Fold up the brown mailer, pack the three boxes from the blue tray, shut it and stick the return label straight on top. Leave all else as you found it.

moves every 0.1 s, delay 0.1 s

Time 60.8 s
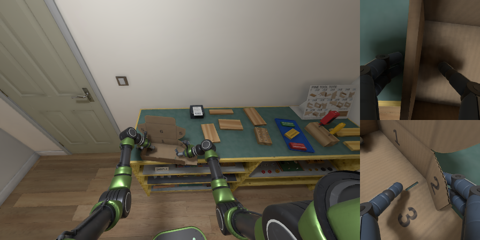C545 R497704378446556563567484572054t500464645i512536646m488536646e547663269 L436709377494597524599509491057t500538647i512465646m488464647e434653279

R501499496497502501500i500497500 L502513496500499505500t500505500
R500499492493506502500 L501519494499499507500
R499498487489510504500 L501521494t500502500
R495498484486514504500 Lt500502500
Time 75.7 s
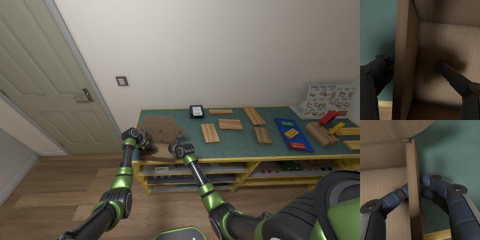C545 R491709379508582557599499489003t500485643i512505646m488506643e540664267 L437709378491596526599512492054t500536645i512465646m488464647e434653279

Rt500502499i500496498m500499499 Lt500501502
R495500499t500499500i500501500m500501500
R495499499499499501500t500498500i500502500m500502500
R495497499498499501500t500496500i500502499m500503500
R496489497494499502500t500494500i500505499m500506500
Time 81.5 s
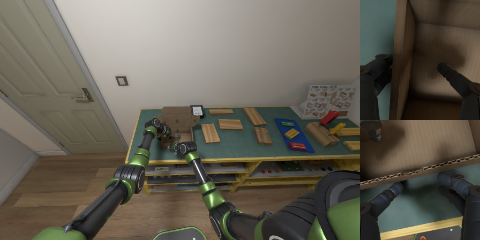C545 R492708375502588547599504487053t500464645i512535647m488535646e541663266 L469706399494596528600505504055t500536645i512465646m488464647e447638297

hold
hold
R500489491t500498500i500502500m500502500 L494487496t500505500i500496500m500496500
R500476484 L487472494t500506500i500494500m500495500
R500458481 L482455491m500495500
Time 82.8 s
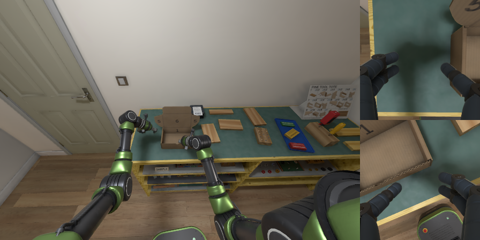C545 R515688371511590542594505466057t500462645i512536647m488537646e546665261 L437683397497591542599507491066t500542645i512459646m488459647e432644290

R593500502496526501500 L408483496517513503500
R593500501496526502500 L408483495518513503500
R594500500496526502500 L409484494518512503500
R594501498496526502500 L416485493518511503500
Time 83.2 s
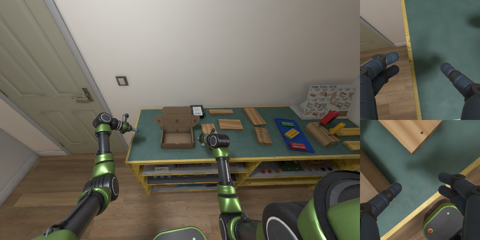C545 R544688372519592533580505441057t500462645i512536647m488537646e549665261 L408677397502581558597513478066t500542645i512459647m488459647e419643288

R594501496497526502500 L427487493516509503500
R594501495497526502500 L451491494511506503500
R595501493497525502500
R595501492497525502500 L492497498
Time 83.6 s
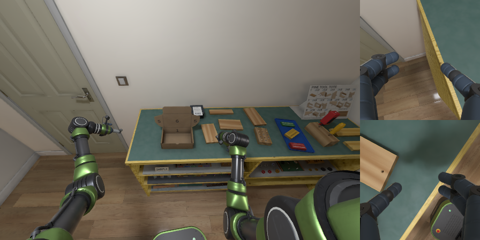C545 R575689371524594523560505420057t500462645i512536647m488537646e554664264 L384673396507570571594520471066t500542645i512459646m488459647e407640287

R595502490498525502500
R594502488498525503500
R594502486498524503500
R593502484498524503500 L500499499
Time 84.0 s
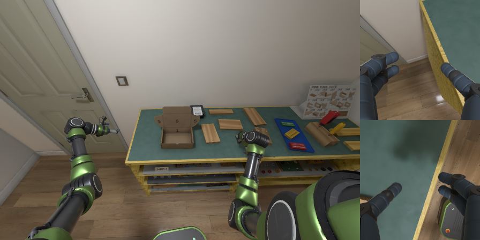C545 R604689368526596514536504407057t500462645i512536647m488537646e560662269 L381673395507569572593522470066t500542645i512459646m488459647e406639287

R593502483499524503500
R592502481499524503500
R592502479499524503500
R592502478499524503500
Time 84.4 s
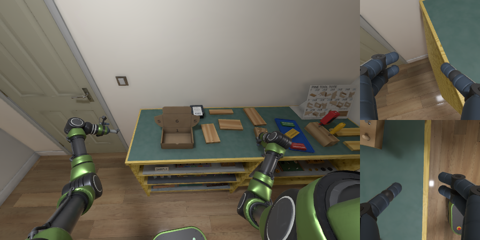C545 R634690363524597505510503401057t500462645i512536647m488537646e572658276 L381673395507569572593522470066t500542645i512459646m488459647e406639287

R591502476499524503500
R591502475500524502500
R590501473500524502500
R589501472500525502500
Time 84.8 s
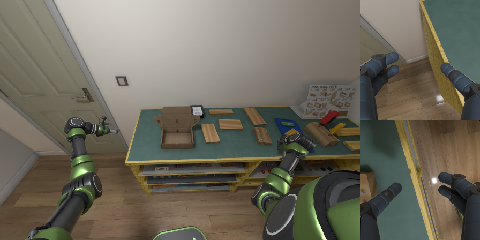C545 R663692356520598498483502401057t500462645i512536647m488537646e586651281 L381672395507569572593522470066t500542645i512459646m488459647e405639287

R584500472500524502500
R561499479500518502500
R534498487
R512498495
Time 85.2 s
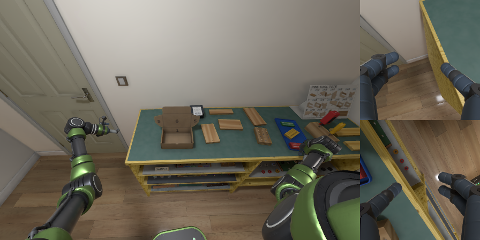C545 R689692347516599493459500409057t500462645i512536647m488537646e603639285 L381672395507569572593522470066t500542645i512459646m488459647e405639287

hold
hold
R499498499500500499500
hold
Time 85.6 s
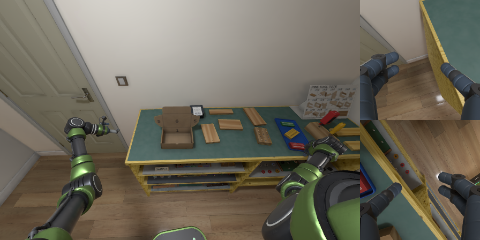C545 R693692346515599493455500410057t500462645i512536647m488537646e605637285 L381673395507569572593522470066t500542645i512459646m488459647e405639287

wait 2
R499499499
hold
L498500498
R499498499
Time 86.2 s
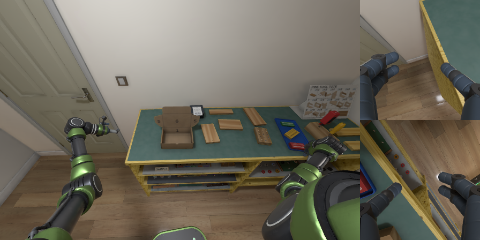C545 R693692346516598492455500410057t500462645i512536647m488537646e605637285 L381672396507569572593522470066t500542645i512459646m488459647e405639287

hold
hold
hold
hold
B501496502
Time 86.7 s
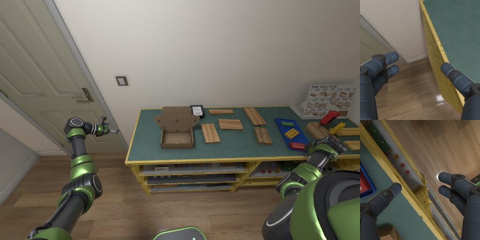C545 R693692346516598492456500410057t500462645i512536647m488537646e605637285 L381673395507569572593522470066t500542645i512459646m488459647e405639287

B501488505
B502478509
B504469513
B505461516
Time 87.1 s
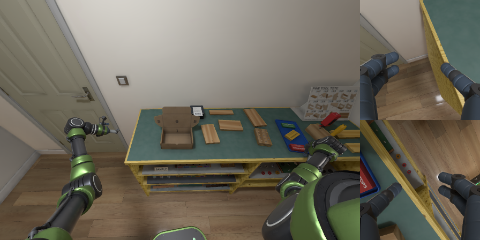C545 R694691346516598493455501410057t500462645i512536647m488537646e607637285 L381673396507569572593521470066t500542645i512459646m488459647e407639287

B506454519
B507449521
B508444524
B508440525
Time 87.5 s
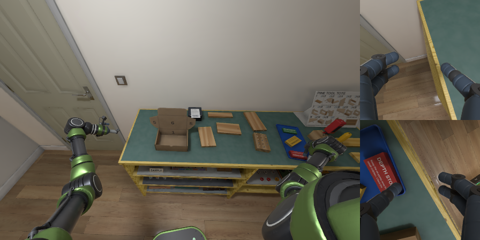C545 R693692346516598493456500410057t500462645i512536647m488537646e605637285 L381673396507569572593522470066t500542645i512459646m488459647e405639287

B508437526
B508436527
B509436527
R499499499 B509437527
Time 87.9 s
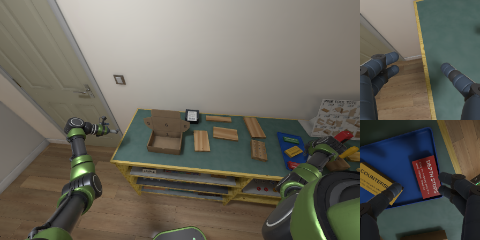C545 R693692346516598492456500410057t500462645i512536647m488537646e605637285 L381673395507569572593522470066t500542645i512459646m488459647e405639287

B508440525
B507444524
B507448522
B506454520
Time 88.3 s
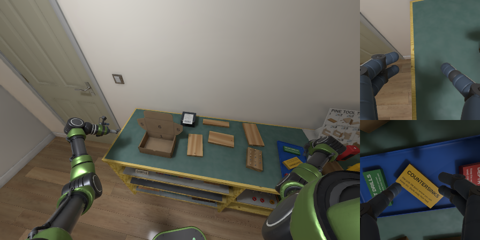C545 R692692346516598492456500410057t500462645i512536647m488537646e604637285 L380673395507569572593522470066t500542645i512459646m488459647e404639287

B505461516
B504469513
B503477510
B502486506
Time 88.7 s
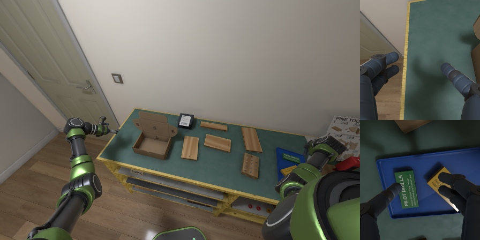C545 R692692346516598492456500410057t500462645i512536647m488537646e603637285 L380672395507569572593522470066t500542645i512459646m488459647e404639286

hold
hold
R497499500 B500500500
R491510509500499500500
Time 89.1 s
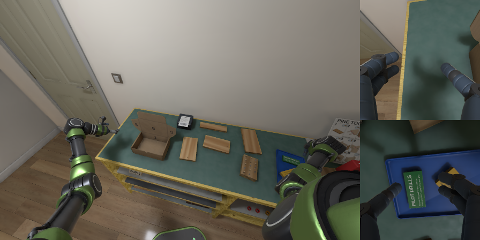C545 R692692346516598492456500410057t500462645i512536647m488537646e604638285 L380673395507569572593522470066t500542645i512459646m488459647e404639286

R485524519
R482533524500498500500
R482534522500498500500
R487528513
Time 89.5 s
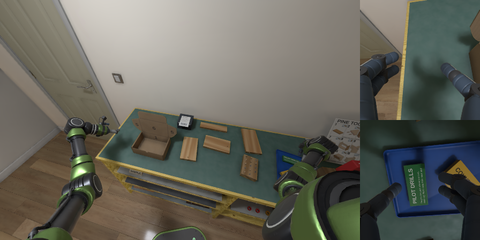C545 R689698351516598492456500410057t500462645i512536647m488537646e603637287 L381673395507569572593522470066t500542645i512459646m488459647e405639287

R492523506
R496518501
R499516499
R499511499
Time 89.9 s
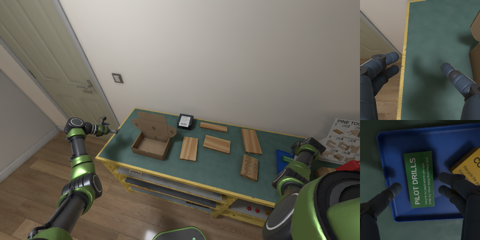C545 R686706354516598492458500409057t500462645i512536647m488537646e603636289 L381673395507569572593522470066t500542645i512459646m488459647e405639287

hold
hold
hold
hold
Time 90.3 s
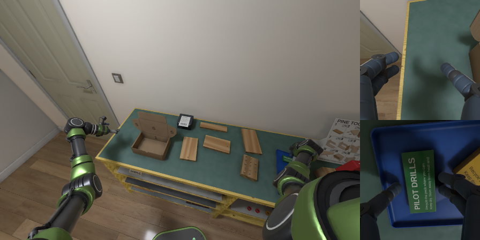C545 R686709354516598493458500409057t500462645i512536647m488537646e603635290 L381673395507569572593522470066t500542645i512459647m488459647e405639287

Rt500505500i500495500m500495500
hold
Rt500505500i500495500m500495500
Rt500505500i500495500m500495500
Rt500505500i500495500m500495500
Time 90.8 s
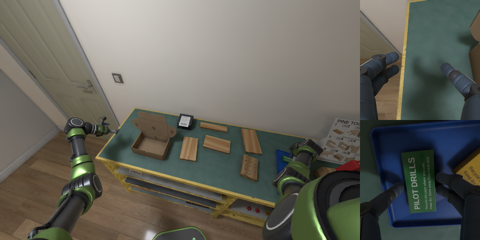C545 R686709354516598493458500409048t500467645i512532647m488533646e604635290 L381673395507569572593522470066t500542645i512459646m488459647e405639287

Rt500504500i500495500m500495500
Rt500499500i500499500m500495500
Rt500503499i500497499m500498499
Rt500508498i500495499m500496499
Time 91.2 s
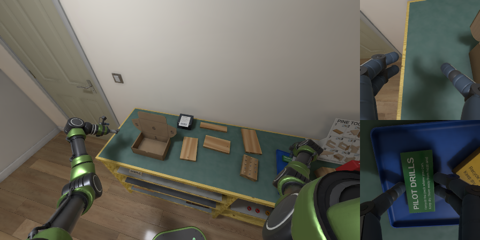C545 R686709354516598493458500409043t500469645i512529647m488528647e604635290 L381673395507569572593522470066t500542645i512459646m488459647e405639287

Rt500513497i500492498m500494498
R499493499m500493498
R499484499i500491498m500492498
R491474498500498500500t500510498
R475467496501494500500
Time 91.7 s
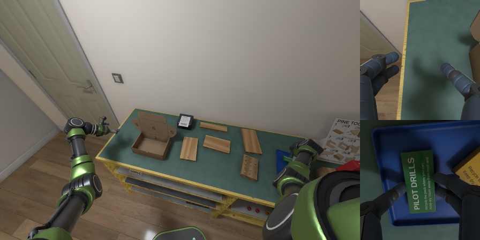C545 R686708354516598493458500409040t500471645i512528646m488529646e603636289 L381673395507569572593522470066t500542645i512459646m488459647e405639287

R455467495501490500500
R435472495501486500500
R422478498500484501500
R416481500500483501500
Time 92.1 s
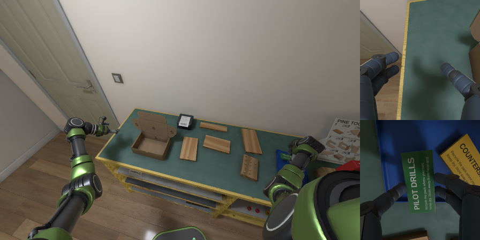C545 R675699354517598495466501406040t500471645i512528646m488529646e593646284 L380673395507569572593522470066t500542645i512459646m488459647e405639287

R414482503500483501500
R414482504500484500500
R414482505500484500500
R414483505499484500500
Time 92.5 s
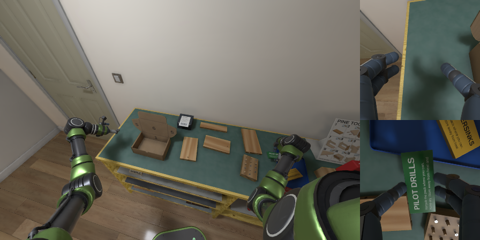C545 R649693355517598498483501401040t500471645i512528646m488529646e578656277 L381673395507569572593522470066t500542645i512459646m488459647e405639287

R414483505499484500500
R413483505499485501500
R414483504499485501500
R414484504499485501500
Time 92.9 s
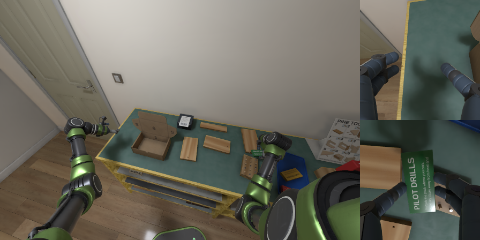C545 R622687357518598501501501400040t500471645i512528646m488529646e566661271 L381673395507569572593522470066t500542645i512459646m488459647e405639287

R414485503499484500500
R413486503500484500500
R413488502500484501500
R413489502500484501500
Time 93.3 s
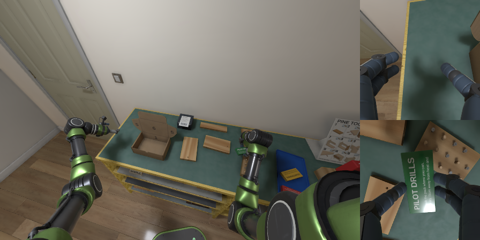C545 R594682358518598503517500402040t500471645i512528646m488529646e557663267 L381673395507569572593522470066t500542645i512459646m488459647e406639287

R413490503500484501500
R413492503500484501500
R413494503500484501500
R413495503500483501500
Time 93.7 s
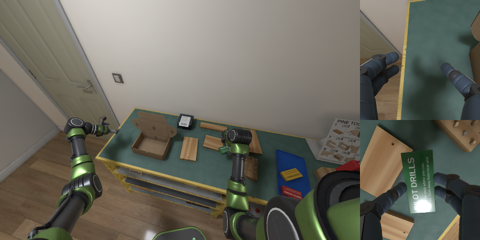C545 R567679359518598506534499406040t500471645i512528646m488529646e552664264 L381673395507569572593522470066t500542645i512459646m488459647e406639287

R414497504500483501500
R414498505500483501500
R414501506500483501500
R414503506500483501500
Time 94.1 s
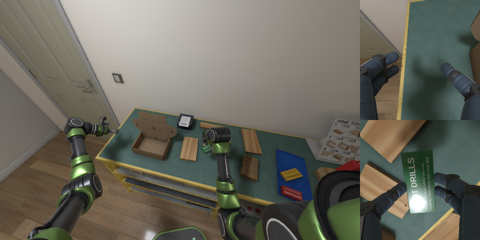C545 R539678361516598509551499414040t500471645i512528646m488529646e548664265 L381673395507569572593522470066t500542645i512459646m488459647e406639287

R413504506500483501500
R414505506500483501500
R414506507500483501500
R415507508500483501500
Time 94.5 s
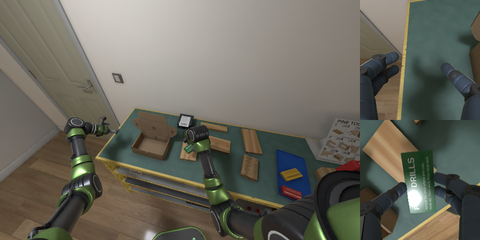C545 R512679363514598511566499425040t500471645i512528646m488529646e541662271 L381673395507569572593522470066t500542645i512459646m488459647e406639287

R415508509500483501500
R415508510500483501500
R415509512500483501500
R416509514501482501500
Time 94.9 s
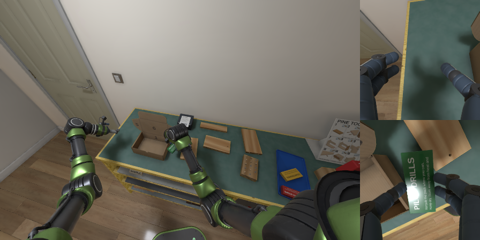C545 R485682366512598513579499438040t500471645i512528646m488529646e532659278 L381673395507569572593522470066t500542645i512459646m488459647e406639287

R416508517501482501500
R418507521501482501500
R422505527500482501500
R428503534500482501500
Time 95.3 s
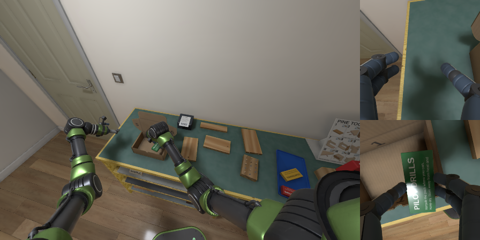C545 R458685372509598515589499455040t500471645i512528646m488529646e519651288 L381673395507569572593522470066t500542645i512459646m488459647e406639287

R441501535500485502500
R462499525500490502500
hold
R496498505501498501500
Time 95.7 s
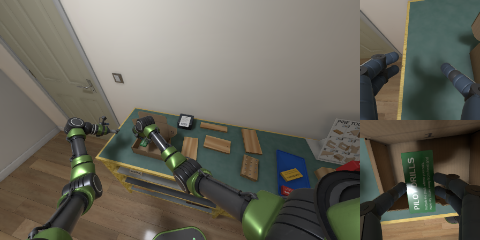C545 R437687382506599516596499471040t500471645i512528646m488529646e506635300 L381673395507569572593522470066t500542645i512459646m488459647e407639286

hold
hold
R504520501
R505542501500500500500
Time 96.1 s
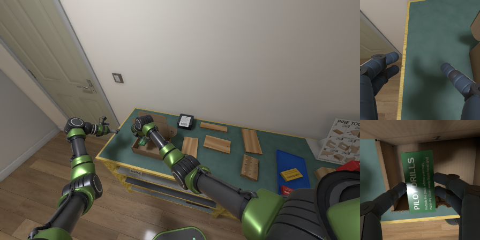C545 R435686383505598517596499472040t500471645i512528646m488529646e504633302 L381673395507569572593522470066t500542645i512459646m488459647e406639286

R506558501
R504558500
R503546499
R502532498
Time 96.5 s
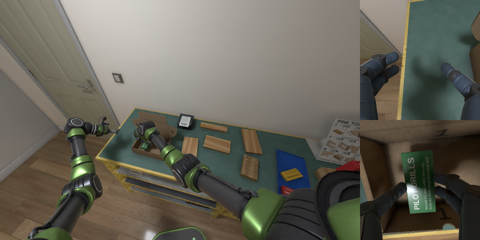C545 R436702384506599516596499473040t500471645i512528646m488529646e504632303 L381673395507569572593522470066t500542645i512459647m488459647e406639286

R502517498
hold
hold
hold
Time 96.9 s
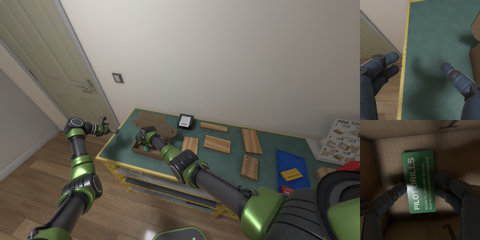C545 R436710384506598517596499472040t500471645i512528646m488529646e502628305 L381673395507569572593522470066t500542645i512459646m488459647e406639286

hold
Rt500507498i500493498m500494499
R502499498t500502500i500498500m500498500
R502496498t500499500i500501500m500501500
R502490498t500498500i500502500m500502500
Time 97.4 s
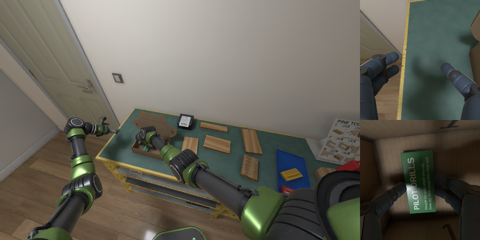C545 R436710384505598517596499472041t500471645i512529646m488529646e502628306 L381673395507569572593522470066t500542645i512459646m488459647e406639287

R502476498t500497500i500503500m500503500
R502461498t500496500i500504500m500504500
R502449497t500496500i500505500m500504500
R502445498
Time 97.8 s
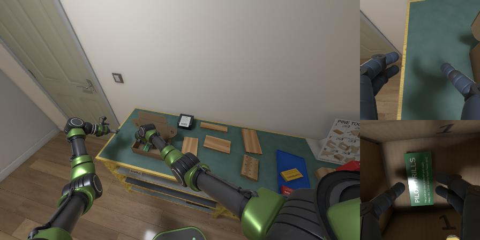C545 R436702384505598517596499473048t500467645i512532647m488532646e504631303 L381673395507569572593522470066t500542645i512459646m488459647e406639286

R502458498t500498500i500502500
R502475499
hold
R501496499
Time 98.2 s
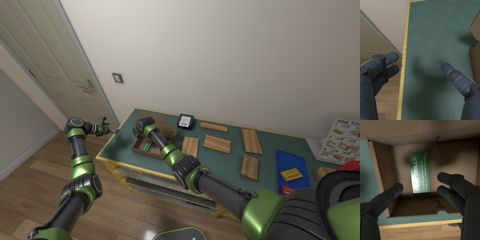C545 R436690384505598517596499473052t500465645i512535646m488534646e505634302 L381673395507569572593522470066t500542645i512459646m488459647e406639287

hold
hold
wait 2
R503499498
hold
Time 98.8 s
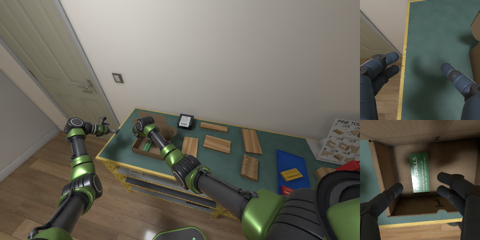C545 R436690384505598517596499472053t500465645i512535646m488534646e505634302 L381673395507569572593522470066t500542645i512459646m488459647e406639286

hold
R503499499
R502499499
hold
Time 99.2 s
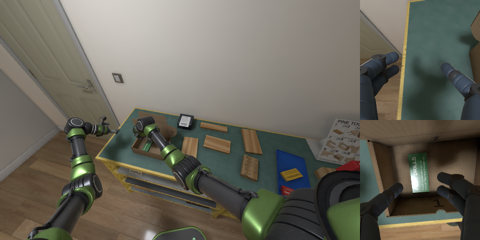C545 R437690384506598517596499472053t500465645i512535646m488534646e506634302 L381673395507569572593522470066t500542645i512459646m488459647e406639286

hold
R519492487500502500500t500493500i500507500m500507500
R538484474501505500500
R558479465501508500500
R569477463502510500500
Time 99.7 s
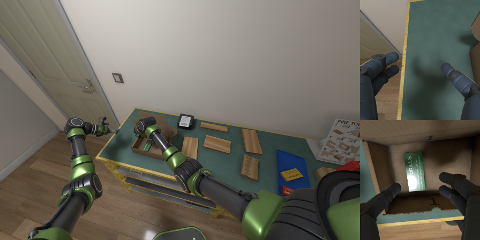C545 R441688381506598517596499471062t500460645i512539647m488539646e509639298 L381673395507569572593521470066t500542645i512459646m488459647e407639286

R578478467501511499500
R582480471501511499500
R584483476500511499500
R585485479500512499500
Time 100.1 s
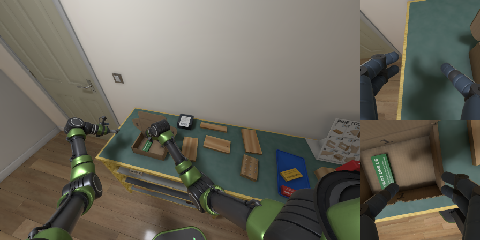C545 R463681371507598518592500461066t500458645i512541646m488541646e523653286 L381673395507569572593522470066t500542645i512459646m488459647e406639287

R587487482500512498500
R588488484500512498500
R588491485500511498500
R588493487500511498500
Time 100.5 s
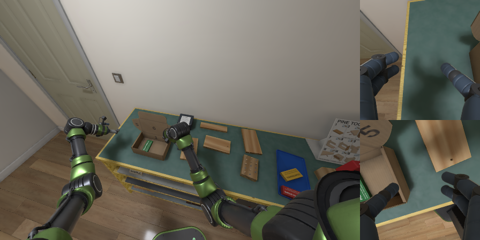C545 R490677365510598517586500449066t500458645i512541646m488541646e535660276 L381673395507569572593521470066t500542645i512459646m488459647e406639287

R589495488500511498500
R589496490500511498500
R589499491501511498500
R588501491501511497500
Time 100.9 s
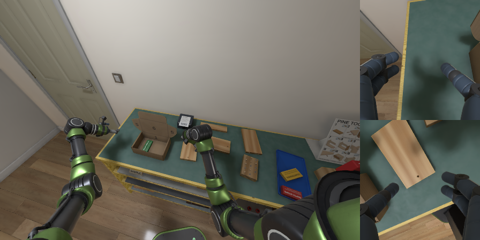C545 R518675361514598516580499439066t500458645i512541646m488541646e544663269 L381673395507569572593521470066t500542645i512459646m488459647e406639287

R588503491501510497500
R588504492500510498500
R588507492500510498500
R588508492501510498500
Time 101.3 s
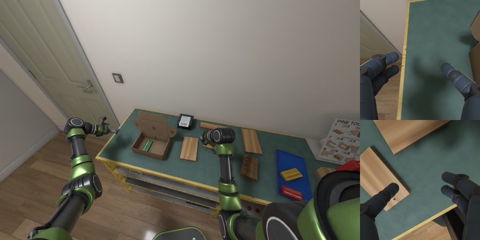C545 R546676359517597515572498431066t500458645i512541646m488541646e549664263 L381673395507569572593522470066t500542645i512459646m488459647e406639287

R587510491501510498500
R587511490502510498500
R587512489502510498500
R587513488502511499500
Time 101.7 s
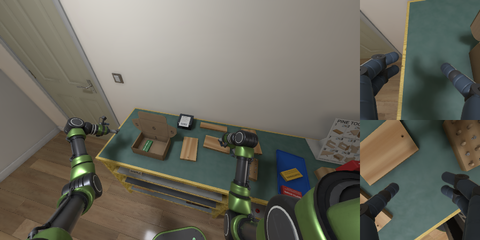C545 R573679356520597514564498423066t500458645i512541646m488541646e553665261 L381673395507569572593522470066t500542645i512459646m488459647e406639287

R586513487502510499500
R585514485503510499500
R585514483503510498500
R585514481503511498500
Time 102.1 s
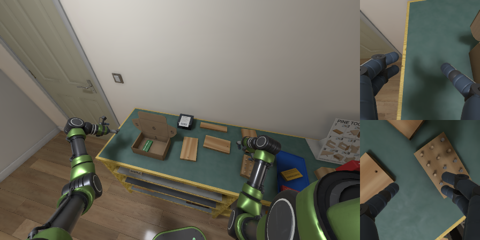C545 R601683352522597514555499417066t500458645i512541646m488541646e558664262 L381673395507569572593522470066t500542645i512459646m488459647e406639287

R584513479502511498500
R584513477502511497500
R583512476502511497500
R583511474502511497500
